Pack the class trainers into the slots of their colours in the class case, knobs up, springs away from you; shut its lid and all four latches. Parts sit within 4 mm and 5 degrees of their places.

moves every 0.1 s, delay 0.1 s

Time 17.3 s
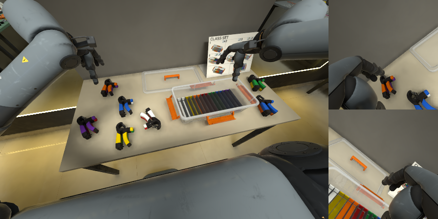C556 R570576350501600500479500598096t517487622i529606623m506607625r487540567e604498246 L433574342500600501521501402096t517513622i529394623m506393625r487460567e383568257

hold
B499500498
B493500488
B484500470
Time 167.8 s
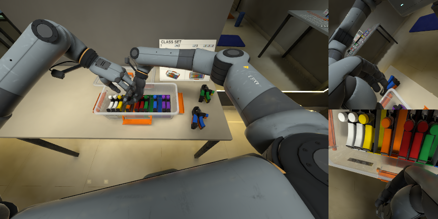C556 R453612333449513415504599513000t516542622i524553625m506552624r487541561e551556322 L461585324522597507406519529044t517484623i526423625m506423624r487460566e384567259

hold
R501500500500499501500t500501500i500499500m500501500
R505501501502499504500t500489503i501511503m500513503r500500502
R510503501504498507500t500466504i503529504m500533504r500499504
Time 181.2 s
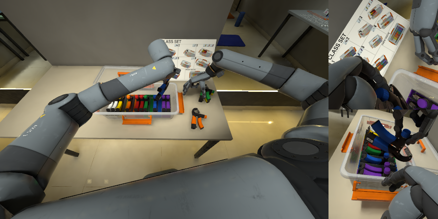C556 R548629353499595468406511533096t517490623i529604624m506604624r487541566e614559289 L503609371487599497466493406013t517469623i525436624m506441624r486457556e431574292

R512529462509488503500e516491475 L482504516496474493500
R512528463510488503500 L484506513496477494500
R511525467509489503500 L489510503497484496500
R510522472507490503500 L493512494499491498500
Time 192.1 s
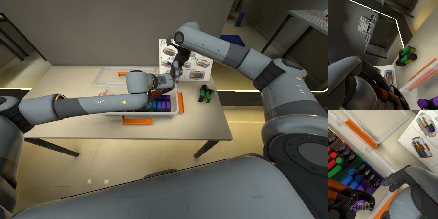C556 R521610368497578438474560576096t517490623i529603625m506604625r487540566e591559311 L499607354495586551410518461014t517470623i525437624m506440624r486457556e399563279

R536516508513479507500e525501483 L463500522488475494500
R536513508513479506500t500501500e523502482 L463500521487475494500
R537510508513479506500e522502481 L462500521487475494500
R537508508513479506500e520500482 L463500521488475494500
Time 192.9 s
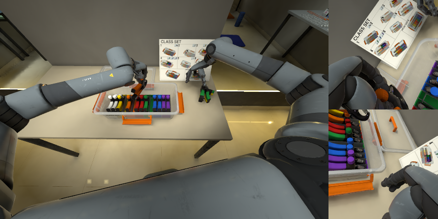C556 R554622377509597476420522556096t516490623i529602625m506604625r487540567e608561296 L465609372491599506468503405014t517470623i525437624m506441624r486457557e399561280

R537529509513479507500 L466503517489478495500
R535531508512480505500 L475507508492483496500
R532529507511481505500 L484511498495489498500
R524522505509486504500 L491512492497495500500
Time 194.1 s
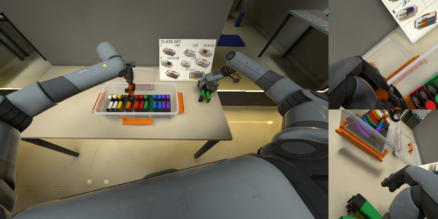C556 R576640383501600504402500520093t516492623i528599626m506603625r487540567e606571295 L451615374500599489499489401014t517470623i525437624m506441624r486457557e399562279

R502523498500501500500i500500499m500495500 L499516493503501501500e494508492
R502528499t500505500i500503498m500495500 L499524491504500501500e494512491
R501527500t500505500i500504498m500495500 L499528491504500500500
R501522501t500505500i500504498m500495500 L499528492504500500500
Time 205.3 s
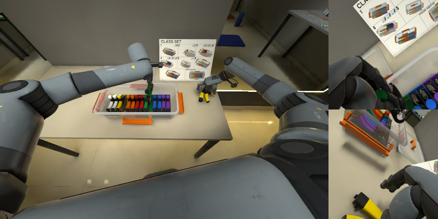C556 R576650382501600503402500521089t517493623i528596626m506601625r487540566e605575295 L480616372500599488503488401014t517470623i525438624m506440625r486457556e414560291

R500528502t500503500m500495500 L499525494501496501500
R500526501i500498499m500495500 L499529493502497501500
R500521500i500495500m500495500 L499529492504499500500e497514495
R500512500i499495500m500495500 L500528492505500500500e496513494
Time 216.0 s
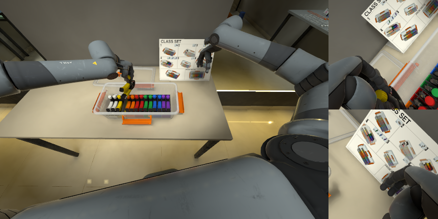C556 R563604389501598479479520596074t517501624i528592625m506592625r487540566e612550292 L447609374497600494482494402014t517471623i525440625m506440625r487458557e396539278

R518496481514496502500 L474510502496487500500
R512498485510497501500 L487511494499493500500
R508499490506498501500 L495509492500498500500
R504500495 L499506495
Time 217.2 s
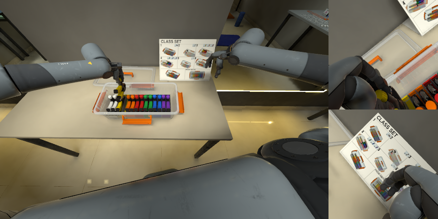C556 R571603382500600500473500596074t517501624i528592625m506592625r487540566e620542279 L437617373500599490498490401014t517471623i525440625m506440625r487458557e393543276

L501527491504501500500e494512495
L500529492504500500500e495514497
L500529493505500499500e496517495
L500527494506500500500
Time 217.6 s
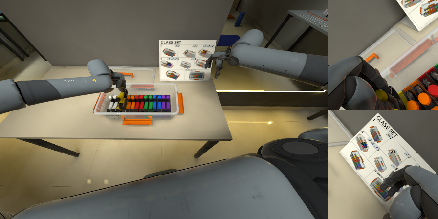C556 R571603382500600500473500596074t517501624i528592625m506592625r487540566e620542279 L437630370500600496498496400014t517471623i525440625m506440625r487458557e391550274

L499522494507499500500
L499521493508498499500
L499518493508497499500
L499516494507496500500
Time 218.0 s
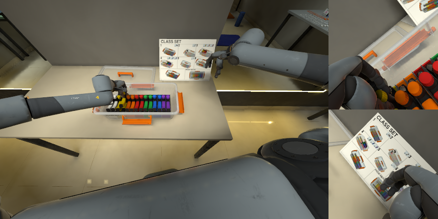C556 R571603382500600500473500596074t517501624i528592625m506592625r487540566e620542279 L437640367500600507500507400014t517471623i525440625m506440625r487458557e389560269

L499513496505496500500
L500509498
L500505500
L500502500
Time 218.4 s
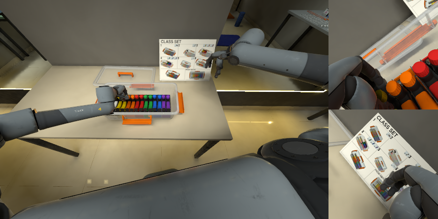C556 R571603382500600500473500596074t517501624i528592625m506592625r487540566e620542279 L437645366500599513504513401014t517471623i525440625m506439625r487458557e389565267

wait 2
Lt502477492i499512495m500512494
L500501499t500493499i500504499m500504499
Lt500501500i500499500m500499500
Lt500501500i500499500m500499500
L499501499t500501500i500498500m500499500
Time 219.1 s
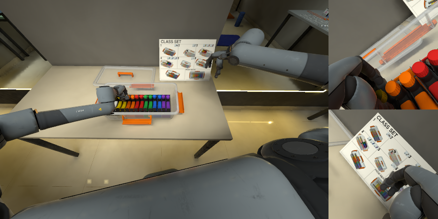C556 R571603382500600500473500596074t517501624i528592625m506592625r487540566e620542279 L437645366500599513504513401018t516473624i525439625m506438625r487458557e389565268

L499499499t500502500i500498500m500498500
L500493499t500506499i501493499m500493499r500501502
L501485499t500511500i501486499m500487499r500501505
L500472498i501486499m500487499r500502506e494480497
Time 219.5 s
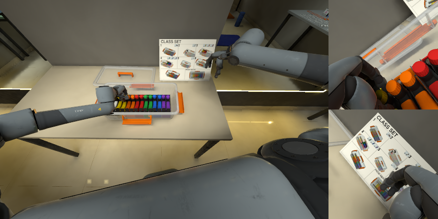C556 R571603382500600500473500596074t517501624i528592625m506592625r487540566e620542279 L437643366500599513504513401026t516476623i525433625m506433625r487458558e388563267

L500461497i501492500m500493500r500501506e492473495
L500462498t500502500r500500505e494475496
L500469499r500500503
L500482500
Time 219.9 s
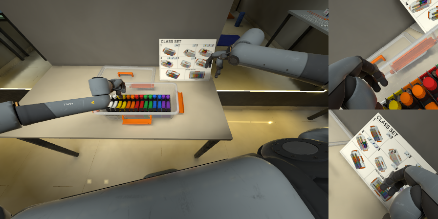C556 R571603382500600500473500596074t517501624i528592625m506592625r487540566e620542279 L436627365500599513504513401044t516484623i526422624m506423625r487460566e385553265

hold
hold
hold
hold
hold
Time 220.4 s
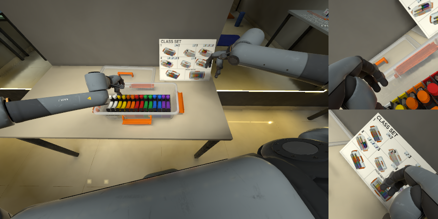C556 R571603382500600500473500596074t517501624i528592625m506592625r487540566e620542279 L436625365500599513504513401044t516484623i526423624m506423625r487460566e385552265

L492502499500500503500
L482504499500500506500
L470508498500500509500
L462510497500499512500
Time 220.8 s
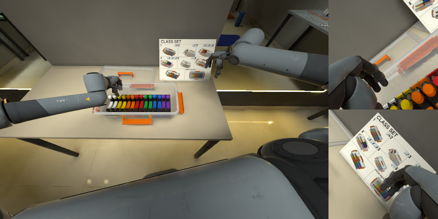C556 R571603382500600500473500596074t517501624i528592625m506592625r487540566e619542279 L429627364492599513503513401044t516484623i526423624m506423625r487460566e384552263

L468508497500499511500
L479505498499500507500e499496499
L490503499499500504500
L497500500
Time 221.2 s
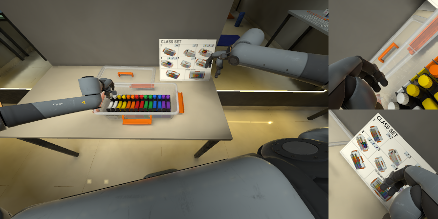C556 R571603382500600500473500596074t517501624i528592625m506592625r487540566e620542279 L418630363480597512502512401044t516484623i526423624m506423625r487460566e383551262

hold
hold
L509497501500500498500
L521493503499501496500
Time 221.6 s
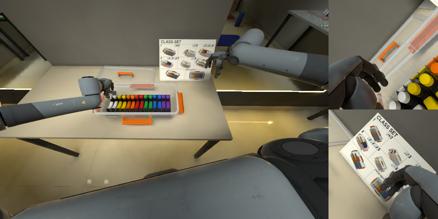C556 R571603382500600500473500596074t517501624i528592625m506592625r487540566e620542279 L420629364481597512502512401044t516484623i526423624m506423625r487460566e384551262

L537489506497501494500
L549485508495502492500e514494522
L554483510495502491500e517493525
L551484509495501491500e518494523
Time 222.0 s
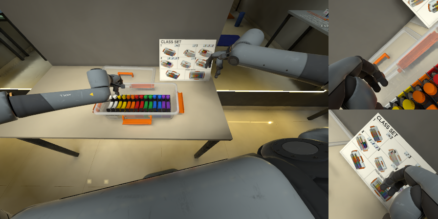C556 R571603382500600500473500596074t517501624i528592625m506592625r487540566e620542279 L439623367492600506501506400044t516484623i526423624m506423625r487460566e389549271

L538488506496501493500
L523492503498501495500
L510497501
hold
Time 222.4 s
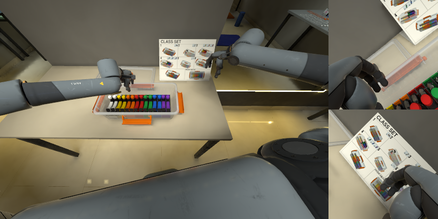C556 R571603382500600500473500596074t517501624i528592625m506592625r487540566e619542279 L451620368500600502500502400044t516484623i526423624m506423625r487460566e393548276

hold
hold
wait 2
L491500499
L480500500
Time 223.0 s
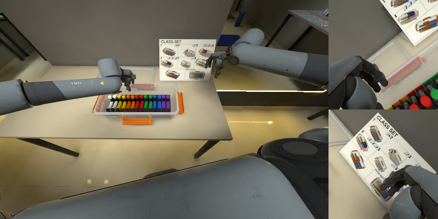C556 R571603382500600500473500596074t517501624i528592625m506592625r487540566e620542279 L451619368500600502500502400044t516484623i526423624m506423625r487460566e392548275

L466500500
L453500500
L445500500e484490478
L444500500e488489482
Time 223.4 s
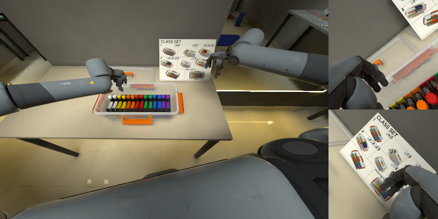C556 R571603382500600500473500596074t517501624i528592625m506592625r487540566e620542279 L434619369500600502500502400044t516484623i526423624m506423625r487460566e387546267

L446499500
L451500500
L464500500
L479499500
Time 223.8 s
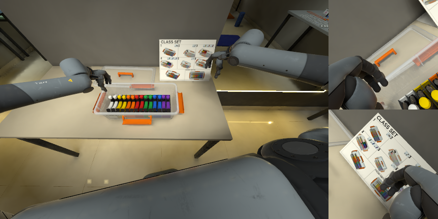C556 R571603382500600500473500596074t517501624i528592625m506592625r487540566e620542279 L411620369500600503500503400044t516484623i526423624m506423625r487460566e383544261

L491500500
hold
L500500500
hold
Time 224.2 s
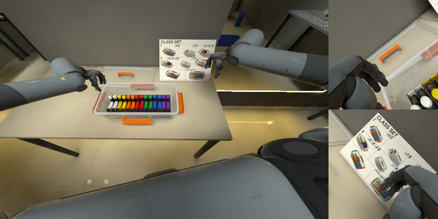C556 R571603382500600500473500596074t517501624i528592625m506592625r487540566e619542279 L408620369500600502500502400044t516484623i526423624m506423625r487460566e382544261

L501500500
L509500500
L520499499
L535499499
L548500500e509503515
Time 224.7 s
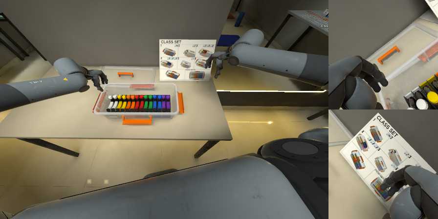C556 R571603382500600500473500596074t517501624i528592625m506592625r487540566e620542279 L414620368500600502500502400044t516484623i526423624m506423625r487460566e384545262

L555500500
R500500500 L558499500
L559500500
L558500499e519507525
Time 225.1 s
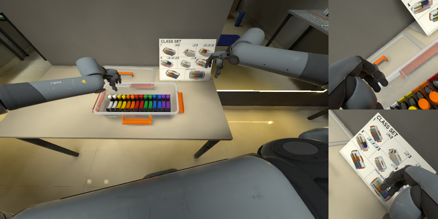C556 R571602382500600500473500596074t517501624i528592625m506592625r487540566e620542279 L438619368500600502500502400044t516484623i526423624m506423625r487460566e389547271

L556500499e522504524
L552500500
L538501500
L522499500
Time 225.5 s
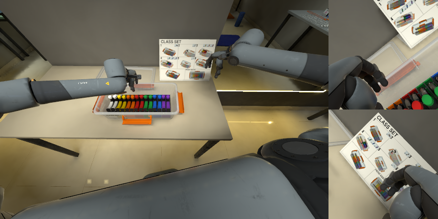C556 R570603382500600500473500596074t517501624i528592625m506592625r487540566e619542279 L462619368500600502500502400044t516484623i526423624m506423625r487460566e398550281

L509500499
L502500500
L500500500
hold
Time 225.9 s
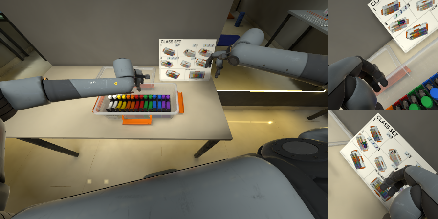C556 R571603382500600500473500596074t517501624i528592625m506592625r487540566e620542279 L466619369500600502500502400044t516484623i526423624m506423625r487460566e400550282

L498500499
L490502498501500501500
L478503497501500503500
L461505496502499505500e483497484
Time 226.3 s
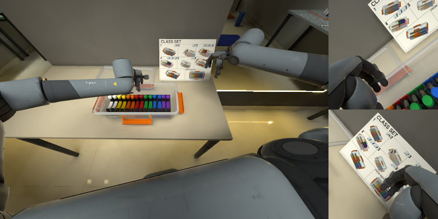C556 R570603382500600500473500596074t517501624i528592625m506592625r487540566e619542279 L463620368499600503500503400044t516484623i526423624m506423625r487460566e397550280

L448506494503499506500e478494479
L440506493504499507500e475495474
L439507493504499507500e477497473
L441512493503498507500e481501476
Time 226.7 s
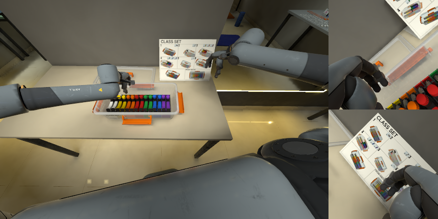C556 R571603382500600500473500596074t517501624i528592625m506592625r487540566e620542279 L439623366489599508501508400044t516484623i526423624m506423625r487460566e388549269

L447516494503498506500e486503479
L461515496502499505500
L476510498502500503500
L489506498
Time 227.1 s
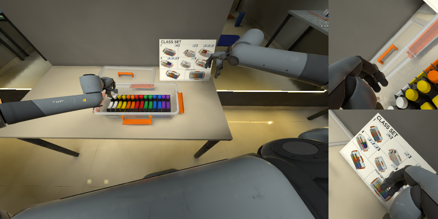C556 R571603382500600500473500596074t517501624i528592625m506592625r487540566e620542279 L419629364481597512502512401044t516484623i526423624m506423625r487460566e383550262

L497501499
hold
hold
hold
hold
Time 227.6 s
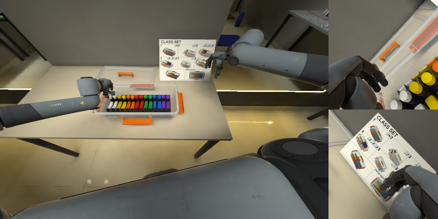C556 R571603382500600500473500596074t517501624i528592625m506592625r487540566e620542279 L417630363480597512502513401044t516484623i526423624m506423625r487460566e383551261

L500507501t500495500i500504500m500505500
L499515502500501499500
L498523503500502498500i500504500m500505500
L496527503500501498500t500496500i500504500m500505500
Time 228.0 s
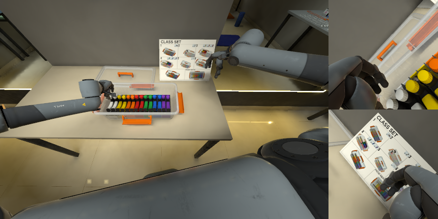C556 R571603382500600500473500596074t517501624i528592625m506592625r487540566e619542279 L416636364482598512501513401036t516480623i526426624m506428625r487460566e383554262

L496525503t500496500i500504500m500505500
L496520502i500504500m500505500
L498512501t500496500i500504500m500505500
Lt500496500i500504500m500505500
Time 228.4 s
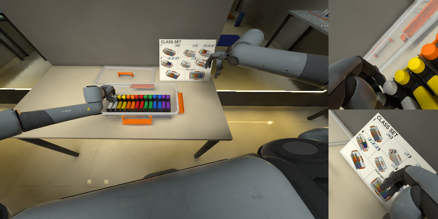C556 R571603382500600500473500596074t517501624i528592625m506592625r487540566e620542279 L415644365483598512501513401026t516476623i525431624m506434625r487460566e385560263

Lt500496500i500504500m500499500
Lt500496500i500504500m500498500
Lt500496500i500504500
L500500500t500496500i500504500
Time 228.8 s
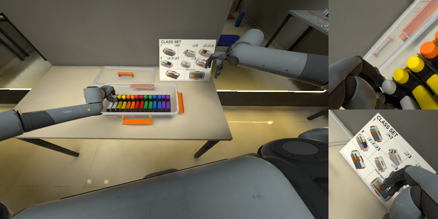C556 R571603382500600500473500596074t517501624i528592625m506592625r487540566e620542279 L415645365483598513501513401019t516471624i525436624m506433625r487460566e385560263

Lt500498500i500504500
Lt500501500i500504500
Lt501489497i500504499m500506498r500500499
Lt502480493i499507497m500510496r500500497
Lt502484495i500505497m500507497
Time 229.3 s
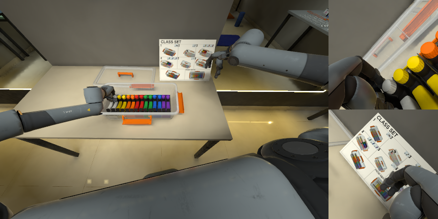C556 R571603382500600500473500596074t517501624i528592625m506592625r487540566e620542279 L415645365483598513501513401015t516469623i525439625m506435624r487460566e385560263

Lt502483494i499507497m500508497r500500497
Lt503479493i499510497m500511496r500500497
L500496500
L500493501499500500500r500500497
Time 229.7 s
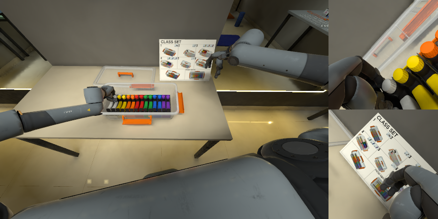C556 R571603382500600500473500596074t517501624i528592625m506592625r487540566e620542279 L415645365483598513501513401013t517467623i525440624m506435624r487460562e385560263

L501488503497501501500t503479492e502485507
L501483505494501502500r500499497
L501478508492501503500t503476490i499511496m500512495
L501475508491500503500t503473489i499513495m500514494r500499498
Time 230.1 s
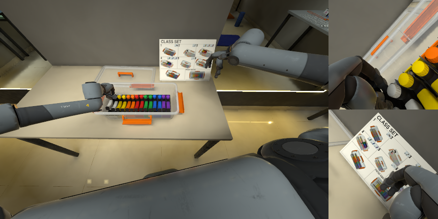C556 R571603382500600500473500596074t517501624i528592625m506592625r487540566e620542279 L415639367481598507499507400013t517467623i525440624m506435624r487459558e387552267

L501470508491500501500t504470487i499514494m500516493r500499499
L500468508492500500500r500499499
L500465509493500500500r500499499
L501465509494500500500
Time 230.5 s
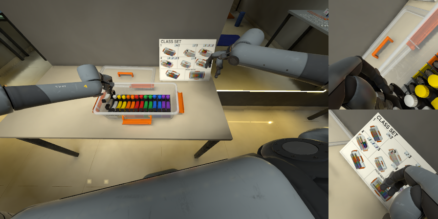C556 R571603382500600500473500596074t517501624i528592625m506592625r487540566e620542279 L415626370480598495499494400012t517467623i525440624m506435624r487458557e390543271

L501470508496500501500
L500479506497500501500e506488505
L500489503e504492503
hold
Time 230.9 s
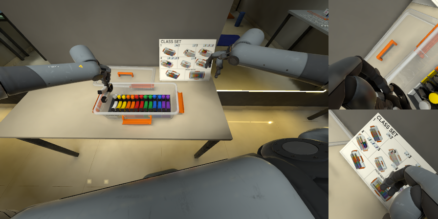C556 R571603382500600500473500596074t517501624i528592625m506592625r487540566e620542279 L415615373479597489499489401012t517467623i525440624m506435624r486457556e392538273

hold
hold
L502505498500501501500
L503511495500502501500
